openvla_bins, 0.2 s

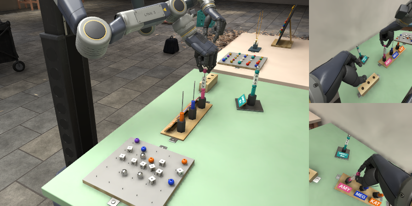R 185 -122 951, 7 82 57, 87 23 -44, 4, tips 15 32 125, 16 58 125, 6 44 73, -10 41 64, -22 39 58. L 241 -277 1132, -21 97 11, -63 -22 74, 18, tips 15 -23 124, 15 -71 126, 6 -43 74, -10 -40 66, -21 -39 59. Base. Camera 487, 0 -88 -47

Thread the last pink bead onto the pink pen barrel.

128 133 130 128 128 128 3 128 128 128 128 128 128 128 128 128 128 128 128 128 128 128 128 128 128 128 128 128 48 128 128 128 128 128 128 128 128 128 128 128 128 128 128 128 128 128 128
